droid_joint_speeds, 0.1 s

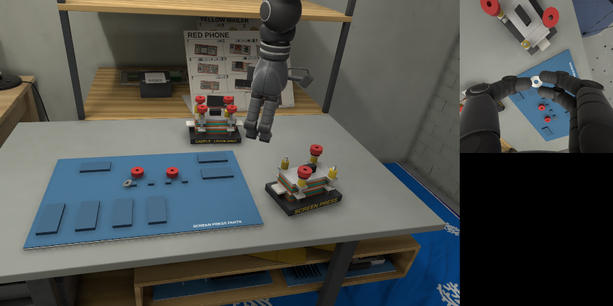R joints 120 39 -119 122 -70 14 47, 647 -185 169, 1 0 -100, -56 83 -1, 10, tips 0 -19 159, 15 14 160, -15 13 160. Torso joints 634. Base. Camera 170 296 522, 66 -54 -52, -60 -80 7

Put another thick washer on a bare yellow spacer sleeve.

[0.04, 0.28, -0.13, 0.19, -0.01, -0.09, 0.06, 1.00, 0.000, 0.000, 0.000, 0.000, 0.000, 0.000, 0.000, 0.000, 0.000, 0.003, 0.000, 0.000, 0.00]
